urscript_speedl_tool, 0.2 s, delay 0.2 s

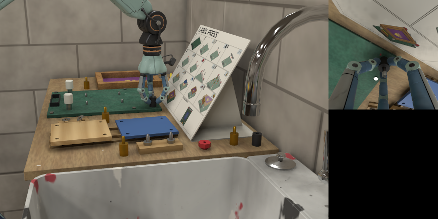R -37 354 1223, 1 100 1, 21 0 -98, 18, tips 0 -15 146, 16 9 146, -15 9 146. Base. Camera 391, 0 30 95, 100 -1 0

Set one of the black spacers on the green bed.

speedl(in_tool([-0.001, 0.000, -0.011, 0.00, 0.00, 0.00]), a=5)
rq_move(205)
set_thumb([0.000, -0.024, 0.001])
set_index([0.019, 0.007, 0.002])
set_middle([-0.023, 0.007, 0.001])
set_base([0.000, 0.000, 0.00])
